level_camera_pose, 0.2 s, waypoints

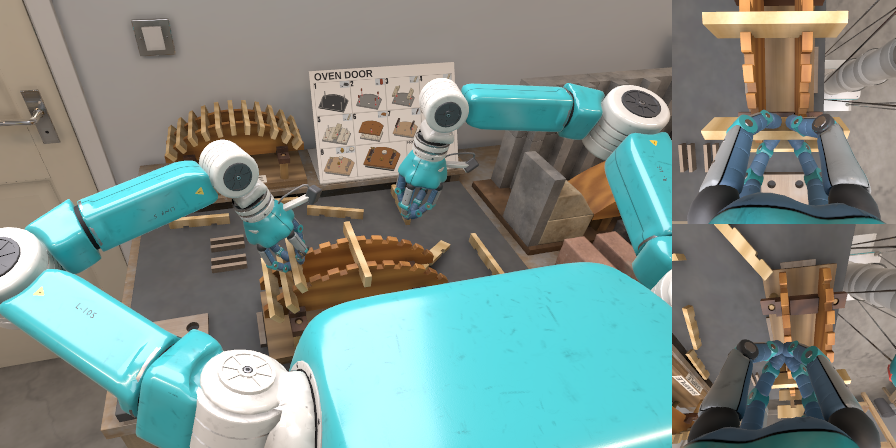R 155 515 655, -11 99 -2, -59 -8 -80, 6, tips 0 -10 122, 5 0 124, 0 10 122, -6 0 123. L -60 544 554, 39 91 9, 79 -28 -54, 13, tips 0 12 122, 13 0 123, 0 -14 122, -14 0 123. Base. Camera 1551, 2 64 77, 100 -3 0
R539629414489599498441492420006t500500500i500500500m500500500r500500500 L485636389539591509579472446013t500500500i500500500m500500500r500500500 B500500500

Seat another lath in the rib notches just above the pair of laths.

R539629414489599498441492420000t500502499i494500497m500497498r505500497 L487641389539591509579471446000t499473480i462499463m498539463r540499462
